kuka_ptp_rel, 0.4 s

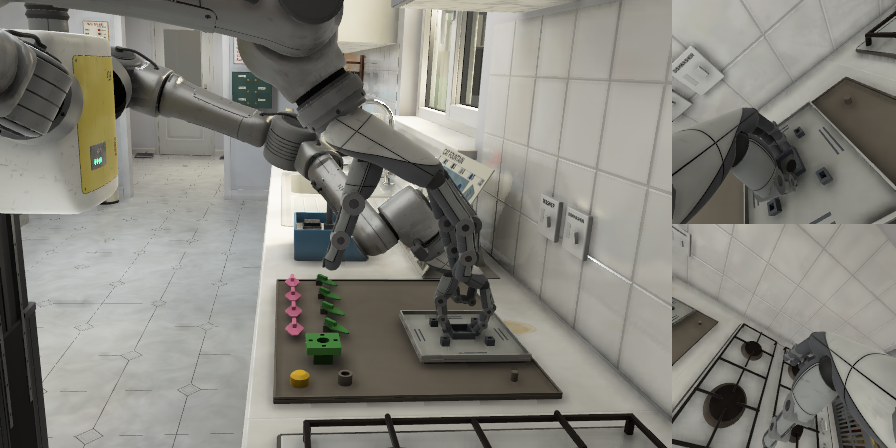R joints 66 108 -70 101 -88 48 -155, 547 -526 302, 0 0 -100, 98 -18 0, 104, tips 9 -10 133, 25 112 135, 6 113 135, -11 113 131. L joints 75 9 -90 61 43 -59 86, 763 -102 37, 0 0 -100, -100 1 0, 35, tips 15 -26 133, 25 -77 135, 6 -77 134, -11 -43 68. Torso joints 850. Base. Camera 434 -1070 479, 10 96 -25, 100 -9 3

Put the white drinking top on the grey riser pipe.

R: PTP_REL {A1 0.01, A2 0.06, A3 0.01, A4 0.09, A5 -0.02, A6 0.00, A7 0.05}
L: PTP_REL {A1 0.39, A2 0.97, A3 0.48, A4 1.78, A5 0.03, A6 -0.96, A7 0.17}
L: GRIP(20.1)
L: SET_thumb({thumb_x -0.5, thumb_y 2.7, thumb_z 1.3})
L: SET_index({index_x 0.7, index_y -1.1, index_z 0.7})
L: SET_middle({middle_x 0.5, middle_y -1.0, middle_z 0.8})
L: SET_ring({ring_x 0.0, ring_y -1.0, ring_z -3.9})
